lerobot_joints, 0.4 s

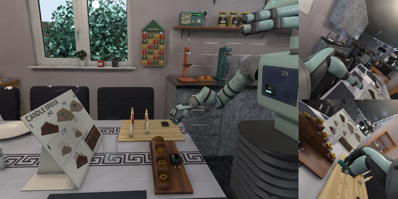R joints 19 41 -30 134 26 -93 79, 457 -188 120, 34 0 -94, 94 1 34, 10, tips 13 28 105, 20 50 105, 5 50 105. L joints 14 77 34 138 69 -85 157, 457 356 504, 85 -51 -15, -52 -86 -4, 81, tips 13 10 103, 18 -89 104, 3 -89 105. Torso joints 232. Base. Camera 637 672 464, -5 -96 -26, -100 5 2
{"right_j1.pos": 18.5, "right_j2.pos": 40.6, "right_j3.pos": -29.6, "right_j4.pos": 133.6, "right_j5.pos": 26.2, "right_j6.pos": -92.8, "right_j7.pos": 79.1, "right_grip.pos": 12, "right_thumb_x.pos": 12.8, "right_thumb_y.pos": 27.6, "right_thumb_z.pos": 104.6, "right_index_x.pos": 20.1, "right_index_y.pos": 50.1, "right_index_z.pos": 105.1, "right_middle_x.pos": 5.0, "right_middle_y.pos": 49.9, "right_middle_z.pos": 105.0, "left_j1.pos": 14.3, "left_j2.pos": 76.7, "left_j3.pos": 34.1, "left_j4.pos": 137.9, "left_j5.pos": 68.7, "left_j6.pos": -84.9, "left_j7.pos": 156.5, "left_grip.pos": 100, "left_thumb_x.pos": 12.7, "left_thumb_y.pos": 10.3, "left_thumb_z.pos": 103.3, "left_index_x.pos": 17.8, "left_index_y.pos": -89.0, "left_index_z.pos": 104.3, "left_middle_x.pos": 3.4, "left_middle_y.pos": -89.5, "left_middle_z.pos": 105.3, "t1.pos": 232.4, "forward.pos": 0.0, "left.pos": 0.0, "turn_left.pos": 0.0}

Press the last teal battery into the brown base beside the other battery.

{"right_j1.pos": 24.3, "right_j2.pos": 25.1, "right_j3.pos": -43.4, "right_j4.pos": 126.8, "right_j5.pos": 4.8, "right_j6.pos": -95.6, "right_j7.pos": 83.2, "right_grip.pos": 0, "right_thumb_x.pos": 13.9, "right_thumb_y.pos": 36.8, "right_thumb_z.pos": 101.7, "right_index_x.pos": 19.4, "right_index_y.pos": 46.1, "right_index_z.pos": 103.9, "right_middle_x.pos": 5.5, "right_middle_y.pos": 45.0, "right_middle_z.pos": 103.2, "left_j1.pos": 14.3, "left_j2.pos": 76.7, "left_j3.pos": 34.1, "left_j4.pos": 137.9, "left_j5.pos": 68.7, "left_j6.pos": -84.9, "left_j7.pos": 156.5, "left_grip.pos": 100, "left_thumb_x.pos": 12.7, "left_thumb_y.pos": 10.2, "left_thumb_z.pos": 103.3, "left_index_x.pos": 17.8, "left_index_y.pos": -89.0, "left_index_z.pos": 104.3, "left_middle_x.pos": 3.4, "left_middle_y.pos": -89.4, "left_middle_z.pos": 105.3, "t1.pos": 232.6, "forward.pos": 0.0, "left.pos": 0.0, "turn_left.pos": 0.0}
